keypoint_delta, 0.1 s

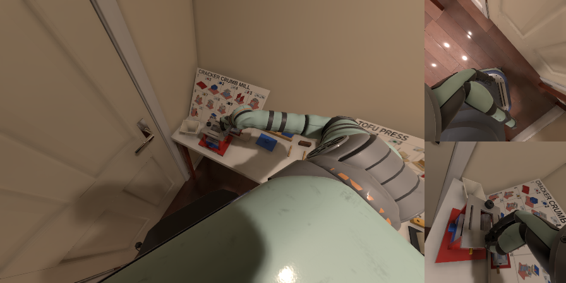R 61 568 432, 0 100 -2, -46 2 89, 17, tips 11 24 104, 17 54 105, 3 52 105. L -262 945 -20, 34 51 79, 25 -86 44, 81, tips 13 10 103, 18 -89 104, 3 -90 105. Base. Head -29 57. Camera 1563, 0 84 54, 100 0 0

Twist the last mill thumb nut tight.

R499499500482501512516501491t503516495i499489496m501494498 L499500500501500499501500499t500500500 B500500500
